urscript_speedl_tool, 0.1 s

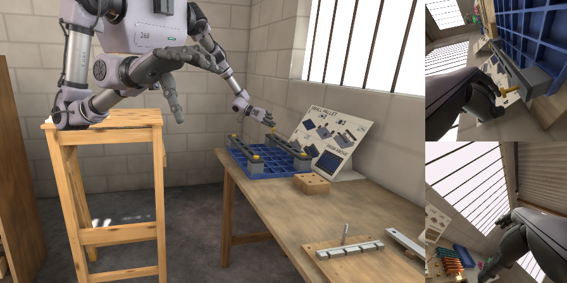R -29 57 455, 64 56 -53, 55 -81 -20, 96, tips 15 -12 123, 26 105 124, 5 106 125, -16 106 122, -40 102 103. L 351 334 1391, 88 42 21, -24 2 97, 20, tips 15 -29 124, 22 -63 125, 5 -65 125, -11 -40 66, -27 -38 60. Base. Camera 482, 1 31 95, 100 -3 0

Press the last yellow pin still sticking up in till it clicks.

speedl(in_tool([0.000, 0.000, 0.000, 0.00, 0.00, 0.00]), a=5) # right
rq_move(0) # right
set_thumb([0.000, 0.000, 0.000]) # right
set_index([0.000, 0.000, 0.000]) # right
set_middle([0.000, 0.000, 0.000]) # right
set_ring([0.000, 0.000, 0.000]) # right
set_little([0.000, 0.000, 0.000]) # right
speedl(in_tool([0.072, 0.004, 0.034, 0.00, 0.00, 0.00]), a=5) # left
rq_move(198) # left
set_thumb([0.000, 0.000, 0.000]) # left
set_index([0.000, 0.000, 0.000]) # left
set_middle([0.000, 0.000, 0.000]) # left
set_ring([0.000, 0.000, 0.000]) # left
set_little([0.000, 0.000, 0.000]) # left
set_base([0.000, 0.000, 0.00])
